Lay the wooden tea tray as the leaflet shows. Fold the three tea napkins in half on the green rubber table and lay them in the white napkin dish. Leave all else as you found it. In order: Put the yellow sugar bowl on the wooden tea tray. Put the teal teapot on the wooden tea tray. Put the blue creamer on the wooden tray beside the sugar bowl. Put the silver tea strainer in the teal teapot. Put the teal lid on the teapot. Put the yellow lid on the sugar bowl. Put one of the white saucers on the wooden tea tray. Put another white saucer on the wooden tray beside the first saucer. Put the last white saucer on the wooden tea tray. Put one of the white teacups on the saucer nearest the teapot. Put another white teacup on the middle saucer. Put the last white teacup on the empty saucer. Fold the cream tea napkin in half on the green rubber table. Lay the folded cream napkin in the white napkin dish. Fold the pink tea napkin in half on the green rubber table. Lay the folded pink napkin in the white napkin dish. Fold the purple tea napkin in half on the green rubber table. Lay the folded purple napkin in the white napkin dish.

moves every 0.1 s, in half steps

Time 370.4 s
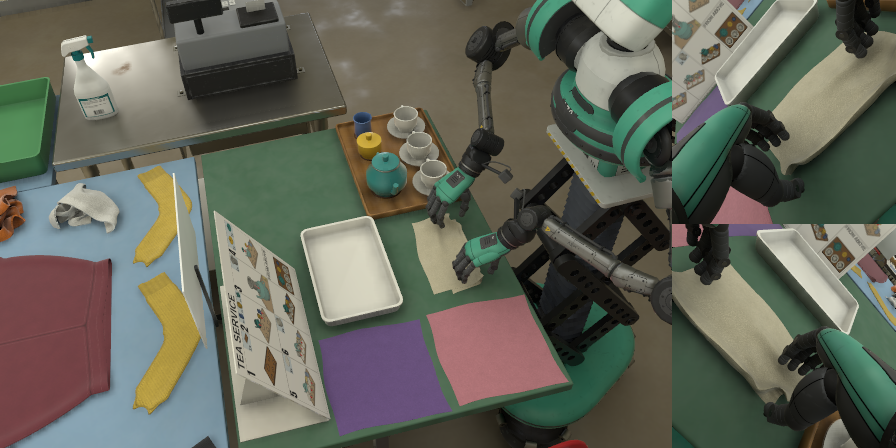C547 R552812542499600500412499453050t515514624i521579625m504579625r487580622l472582609e586751638 L564814498500600500600500497051t515486625i521421625m504421626r487420621l473418610e645760433

R506490501 L508488502
R506490501 L508486502
R506488501 L508486502
R506488501 L508486502
R508490502 L508486502
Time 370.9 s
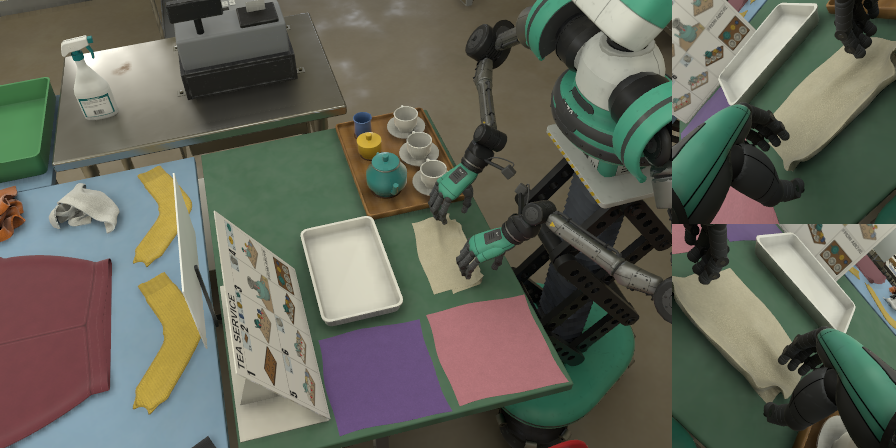C547 R553809542499600500412499453050t515514624i521579625m504579625r487580622l472582609e586750639 L566810499500600500600500497051t515486625i521421625m504421626r487420621l473418610e646759433

R506492501 L506490501
L502496500
R500498500
hold
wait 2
R502502498500498500500t500506500i500495500m500495500r500495500l500495500 L500500502500502500500t500493500i500505500m500506499r500505500l500504500
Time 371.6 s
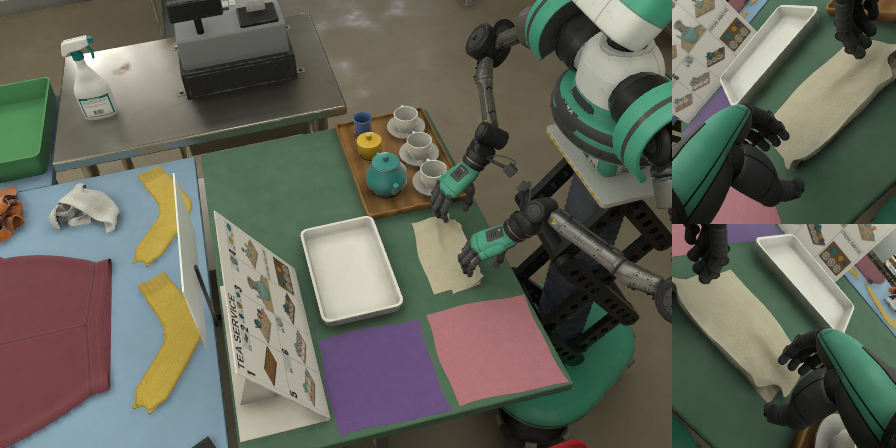C547 R554808542499600500412499453050t515514624i521579625m504579625r487580622l472582609e586750639 L566809499500600500600500497051t515486625i521421625m504421626r487420621l473418610e647758432

R505502497500494500500t500510500 L500502502500506500500i500510500r500510500l500509500
R507504497500490500500t500505500i500495500m500495500r500495500l500495500 L502504502500510500500i500505500r500505500l500509500
R509504498500488500500t500505500i500495500m500495500r500495500l500495500 L502504502500512500500t500495500i500505500m500505500r500505500l500503500
R509504496500488500500t500503500i500495500m500495500r500495500l500495500 L501504504502512500500t500496500i500503500r500503500l500502500
R509504496500488500500t501504499i500498499m500499499 L501506504502512500500t500498499i500502500m499500500r500503500
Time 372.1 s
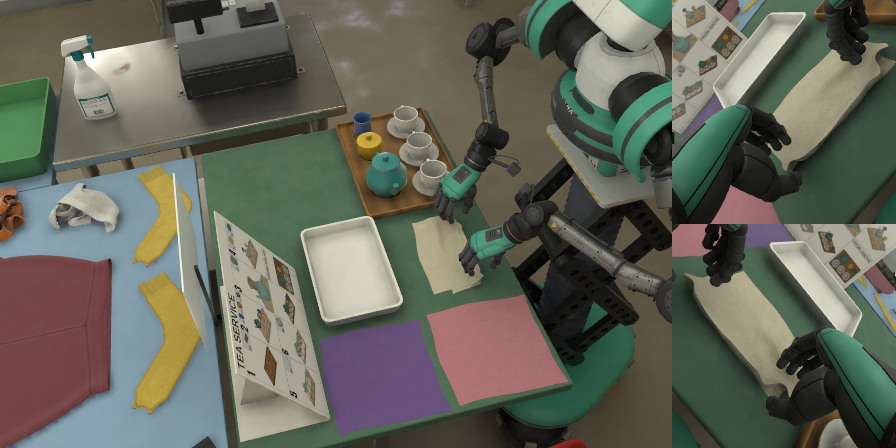C547 R556809542499600500416499446036t515521625i521572625m504573625r487573622l472575609e586749640 L566810500500600500599500489035t515478625i521428625m504428625r487428621l473427610e646757431

R509508496498490502500t500501500i500498500m500498500 L503508505500512500500t501492498i500505499m500501499
R507510497498490502500t500503500i500498500 L502508502500510502500t500498500i500501500m500501500
R504512499500494500500t501509498i499494499m500496499 L500512502t500493499i500504499m500503500
R502514500t500501500i500499500m500499500 L500516502500502500500t501489498i500505499m500504500
R502514500t500498500i500501500 L500514500t500501500i500499500m500499500
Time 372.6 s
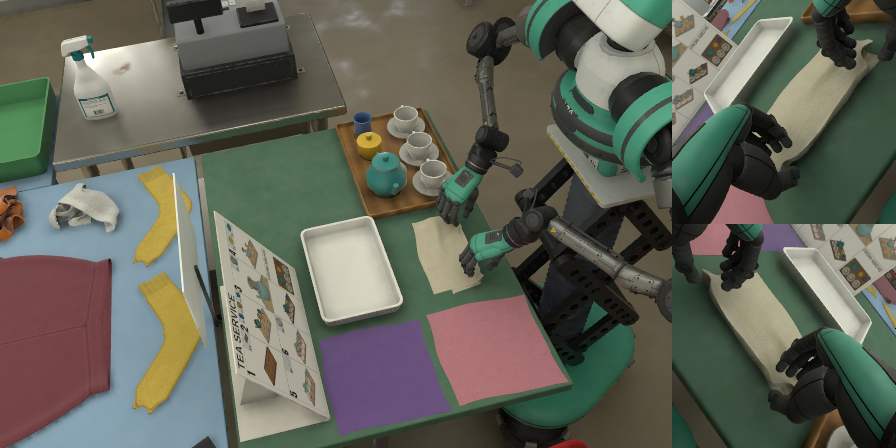C547 R557812541498600499420498440023t516529623i521566625m504568625r487570622l472572609e587749640 L567813501499600500598501481022t515470623i521434624m504431625r487430621l473428610e646756430

R500510500 L500510500t499506501m500500501
R500504500 Lt499509502
hold
R500500500
hold
hold
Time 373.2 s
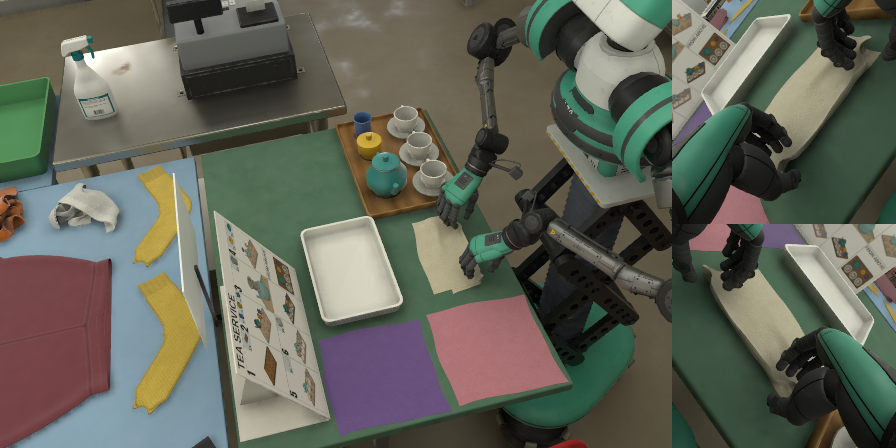C547 R557814541499600499420498440030t515525624i521569625m504569625r487570622l472572609e587749640 L567814501499600500598501481029t515475624i521431625m504431626r487430621l473428610e647757431

R500502500 L500502498
R500506500 L500506498
R500508498 L500508500
R500506498 L502508500
R500506500 L502508500
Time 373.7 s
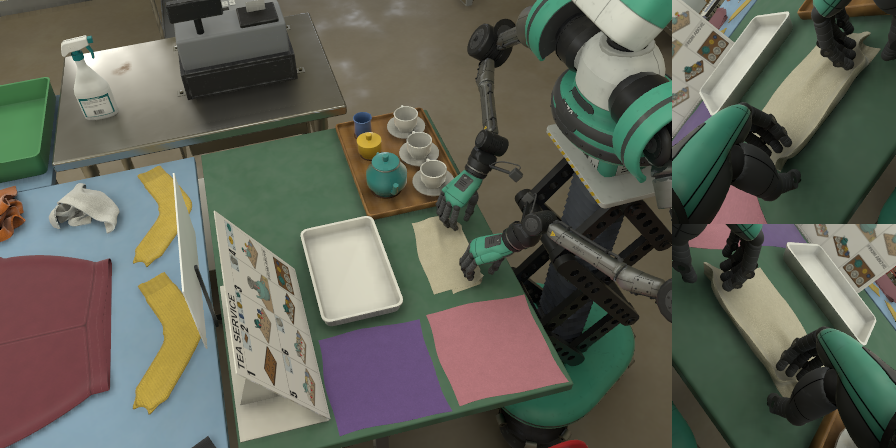C547 R557815541499600499420498440030t515525624i521569625m504569625r487570622l472572609e587750640 L567816501499600500598501481029t515475624i521431625m504431626r487430621l473428610e647757431

R500508500 L500508500
R500508500 L500506500
R500506500 L500506500
R500506500 L500508500
R500508500 L500506500
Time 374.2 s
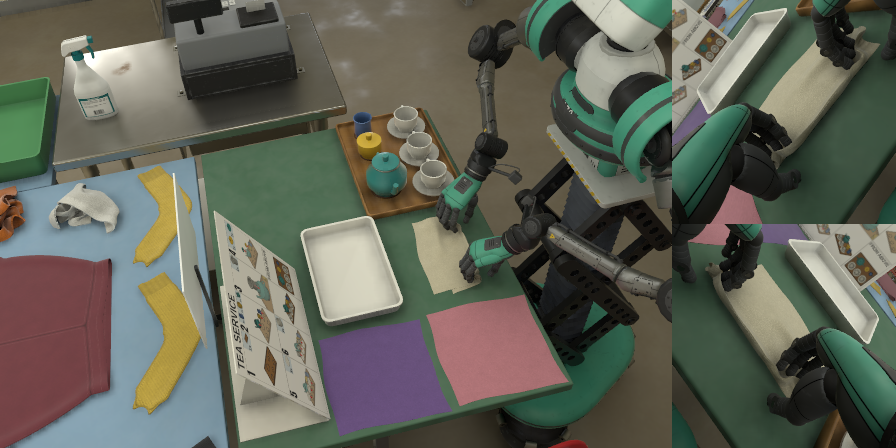C547 R557817541498600499420498440029t515525624i521569625m504569625r487570622l472572609e588751639 L567818501499600500598501481029t515475624i521431625m504431626r487430621l473428610e647757431

L500504500
R500498500 L500500500m500500499
hold
R500500500
hold
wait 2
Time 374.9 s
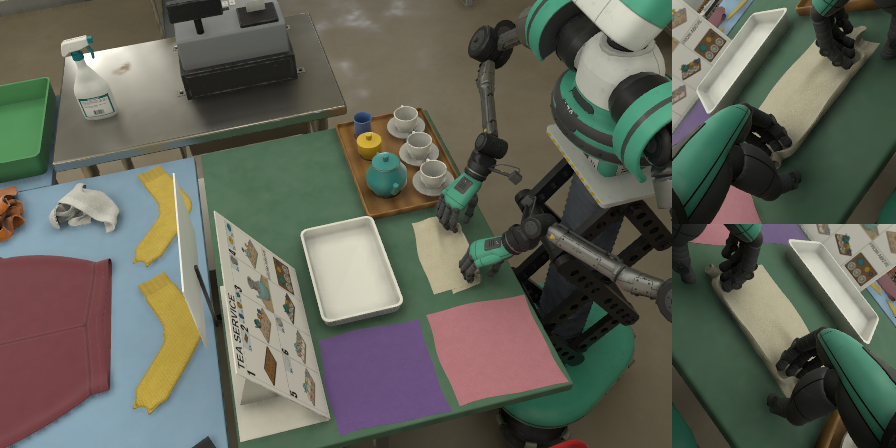C547 R557817541498600499420498440030t515525624i521569625m504569625r487570622l472572609e588751639 L567818501499600500598501481029t515476625i521431625m504431625r487430621l473428610e647758431

hold
R500502502
L500502500
R502504500
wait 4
R498502500500500498500t500503500i500497500m500497500r500496500l500496500 L498502500t500496500i500502501m500503501r500504500l500503500
R497502497t500504500i500496500m500496500r500495500l500495500 L496502501500500498500t500495500i500503501m500504501r500505500l500504500
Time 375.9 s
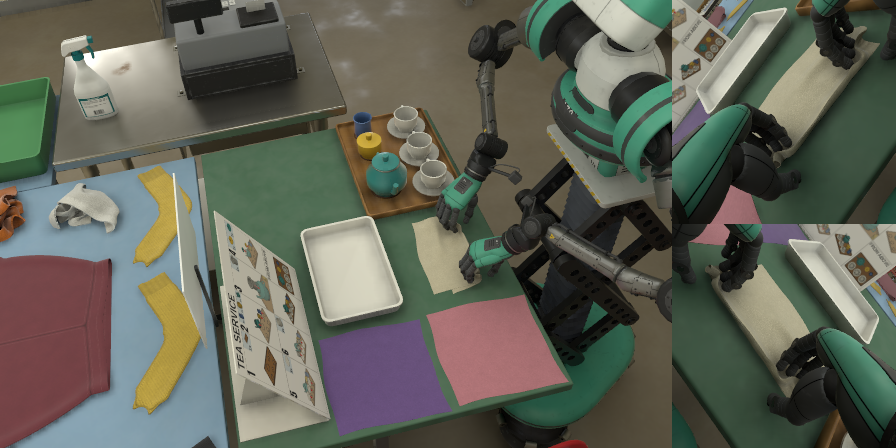C547 R557817541499600499420498440027t515526624i521568625m504568625r487568622l472570609e588751639 L567818501499600500598501481029t515476625i521432625m504432625r487432621l473429610e647758431

R495502497500500498500m500496500r500495500l500495500 L494502501t500494500i500504500m500504500r500505500l500505500
R495502497t500504500i500496500m500496500r500494500l501495500 L494502501t500494500i500506500m500506500r500505500l500505500
R497502497502500498500t500503500i500496500m500496500r500495500l501495500 L494502501t500495500i500506500m500505500r500505500l500506500
R497502497t500503500i500497500m500496500r500494500l500495500 L494502501t500494500m500505500r500505500l500506500
R495502497t500503500i500496500m500496500r500494500l500495500 L496502501498500498500t500494500i500506500m500506500r500505500l500506500
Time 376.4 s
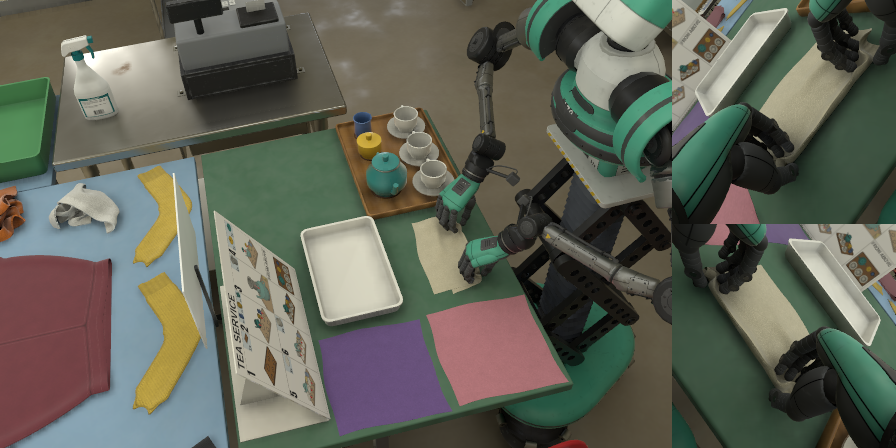C547 R556817540499600500420499440017t515530624i521563625m504563625r487561622l473563609e587751638 L565818501500600501598500481014t515468625i521439626m504439626r487439622l472437610e646758432

R495502497t500503500i500496500m500496500r500494500l500495500 L496502499t500495500i500506500m500505500r500505500l500506500
R497502497t500504500m500496500r500494500l500495500 L496502501t500494500i500506500m500505500r500505500l500506500
R497502497t500504500i500497500m500496500r500494500l500495500 L496502501t500493499i500507499m500506499r500505500l500506500
R495502497t500504500i500497500m500496500r500494499l500495500 L496504501t500492499i500507499m500506499r500505500l500506499
R495502497500500498500t500504500i500497500m500496500r500494499l500495500 L496502501t500493500i500507499m500506500r500505500l500506499
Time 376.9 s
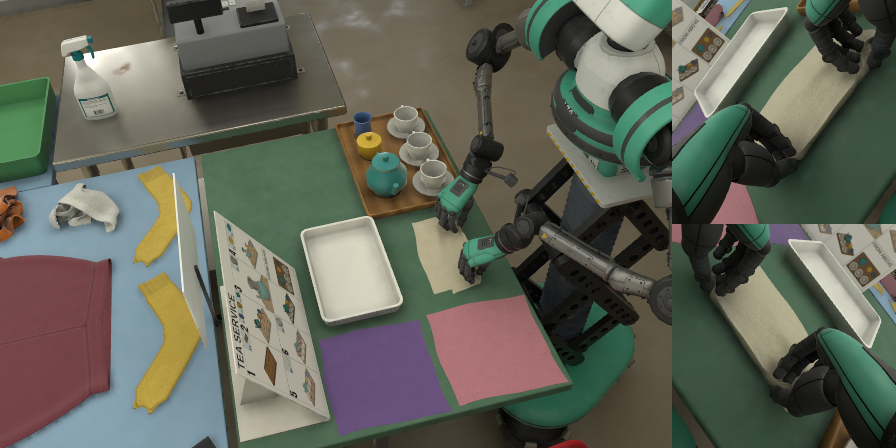C547 R555817539500600500420500440007t515535624i521556625m504556625r487552622l472556609e586752637 L564818501500600500598500481000t515462625i521447626m504446625r487446622l472446610e644759433

Rt500505500i500497501m500496501r500494500l500495500 L498502500t500495500i500506499m500505500r500505500l500505500
Rt500506500i500497501m500496501l500495500 Lt500497499i500502499m500505500r500505500
Rt500506499i500496500m500496500 Lt500491497i499506498m500502499
Rt499507500i500494500m500495500 Lt501484495i499509497m500503498
Rt499508499i500494499m500494499 Lt502477492i499511496m500504497
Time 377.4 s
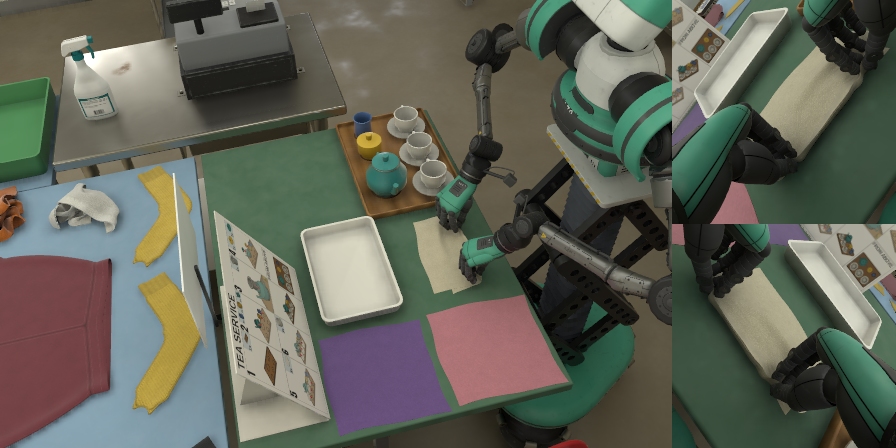C547 R554817538500600500420500440000t516537625i521553626m504552626r487547622l472549609e586752637 L563818501501600500598499481000t515462626i521449626m504450626r487453622l472451610e644759433

Rt499503499m500499500 Lt502475491i499512495m500505497
Rt500509497i499496499m500497499
Rt500516495i499493498m501495498
Rt501523492i499490496m501493497
Rt501524492
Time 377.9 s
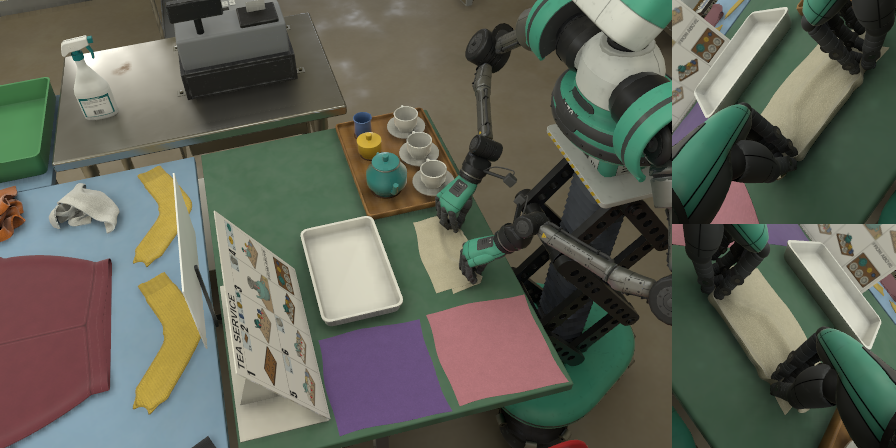C547 R554817538500600500420500440000t516539626i522552626m504551626r487547622l472549609e586752637 L563818501501600500598499481000t515460626i523448626m503450625r487453622l472451610e644759433

Rt501523491i499489495
hold
R500502502 L498498500
R500496502 L496492499
R498490502 L496488499
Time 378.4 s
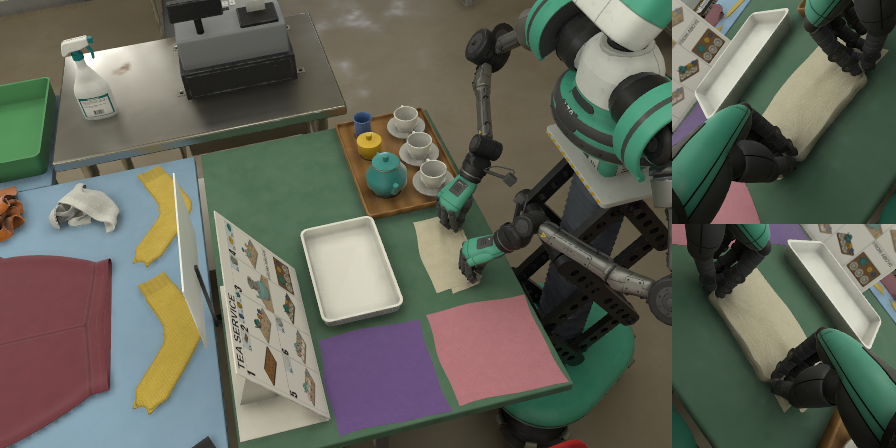C547 R554816539500600500420500440000t516541625i522553626m504551626r487547622l472549609e585752637 L563817501501600500598499481000t515459625i523448626m503450625r487453622l472451610e644759433

R496486499 L496486499
R497486497 L496486499
R496486499 L498486500
R498486500 L498486500
R498486500 L496486499
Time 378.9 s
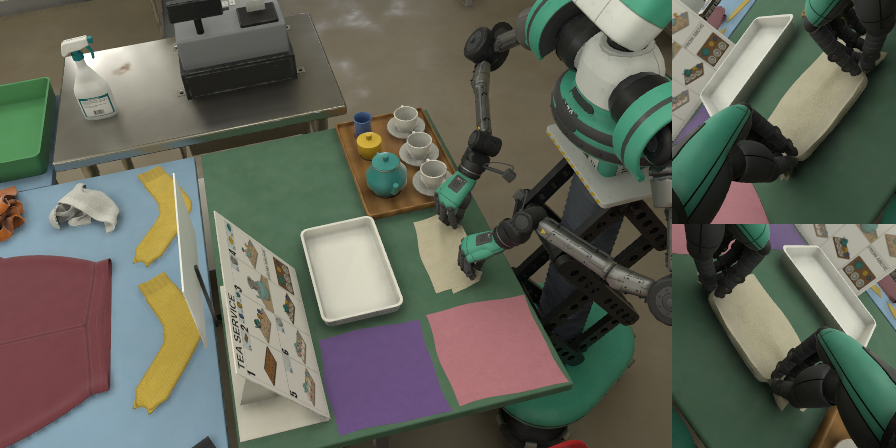C547 R553813538500600500420500440000t516541625i522553626m504550626r487547622l472549609e585751637 L562814501501600500598499481000t515459625i523448626m503450625r487453622l472451610e643759432

R496486499 L496486499
R496486499 L498486500
R496486499 L498488500
R498486500 L498488500
R498490500 L498490500
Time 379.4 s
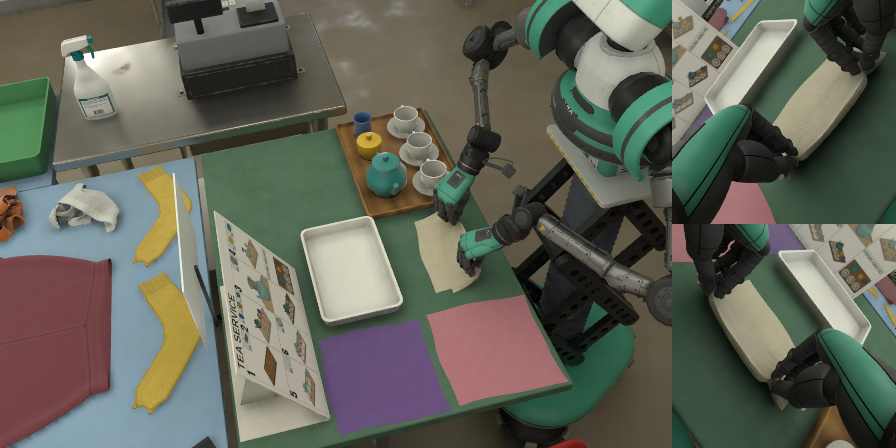C547 R553809538500600500420500440000t516541625i522553626m504550626r487547622l472549609e584750637 L561810501501600500598499481000t515459625i523448626m503450625r487453622l472451610e642758432

hold
hold
hold
R496494499 L496494499
R490488498 L492486498
R484480496 L486478497
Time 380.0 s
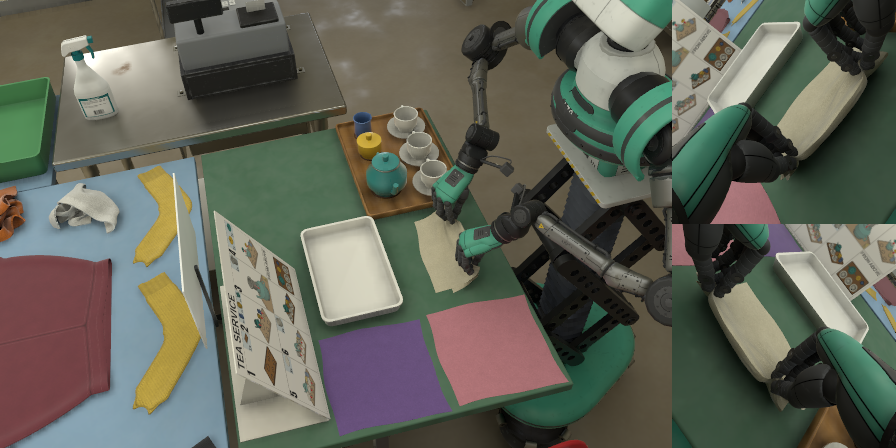C547 R551807538500600500420500440000t516541625i522553626m504550626r487547622l472549609e583749637 L560808500501600500598499481000t515459625i523448626m503450625r487453622l472451610e641758432

R479474495 L482474496
R477472495 L481470496
R479472495 L482470496
R478472497 L482470496
R478472497 L481470496
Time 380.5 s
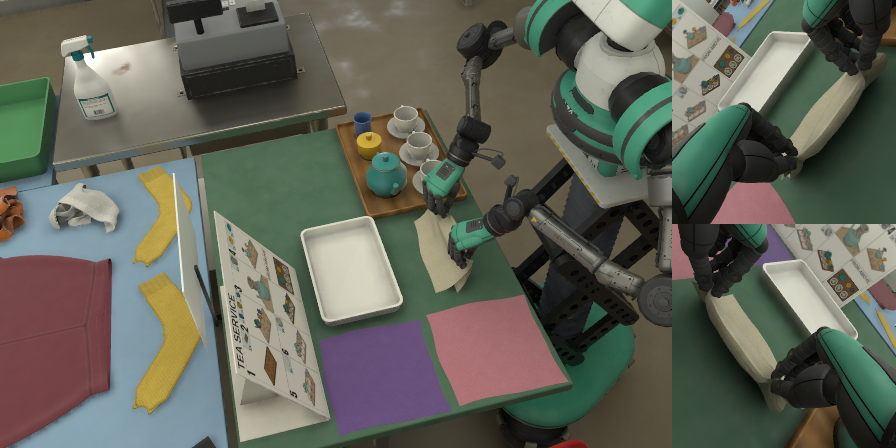C547 R545800537500600500420500440000t516541625i522553626m504550626r487547622l472549609e580748636 L555800499501600500598499481000t515459625i523448626m503450625r487453622l472451610e637757431

R477472495 L481472494
R477472495 L479472493
R477472495 L479472495
R479474495 L479474495
R479474495e483488494 L479474495
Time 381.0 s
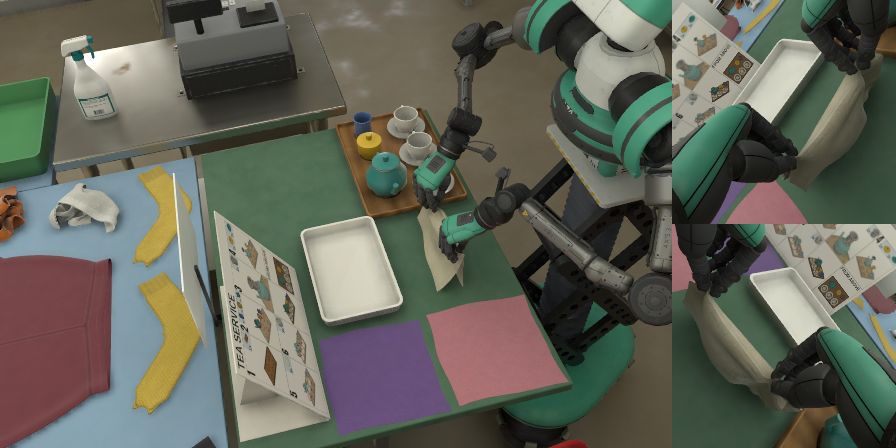C547 R539792535501600500420500440000t516541625i522553626m504550626r487547622l472549609e576746634 L549793498501600500598499481000t515459625i523448626m503450625r487453622l472451610e632757431

R477472495 L479472495
R477472495 L479472495
R477472495 L479474495
R479472495 L479472495
R479474495 L479472495
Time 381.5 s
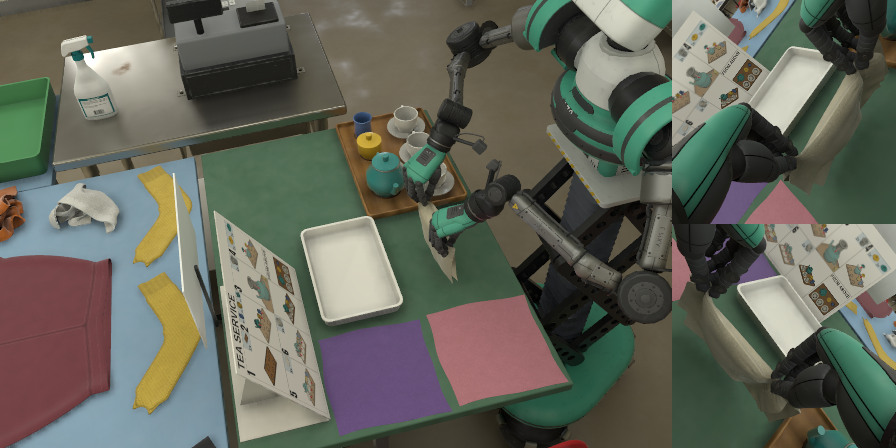C547 R533785534500600500420500440000t516541625i522553626m504550626r487547622l472549609e572744632 L543785497501600500598499480000t515459625i523448626m503450625r487453622l472451610e626756432

R477474495 L477474493
R475476494 L475476494
R473478494 L473480494
R471480493 L471482493
R469482493 L471484493
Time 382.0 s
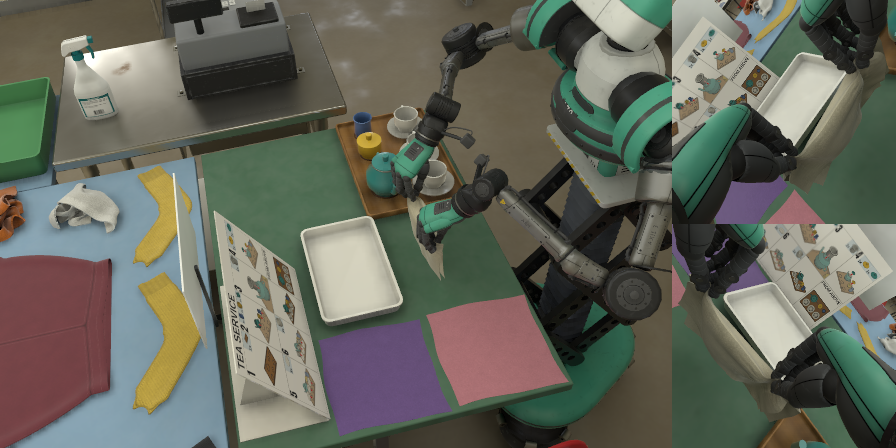C547 R525779532501600500420501440000t516541625i522553626m504550626r487547622l472549609e568742629 L536780495501600500598499480000t515459625i523448626m503450625r487453622l472451610e620755434

R469486493 L471484493
R469486493500500502500 L469484491
R469484493 L469484491
R469484493 L471484493e475490502
R469486493 L471486493500498500500e477490503
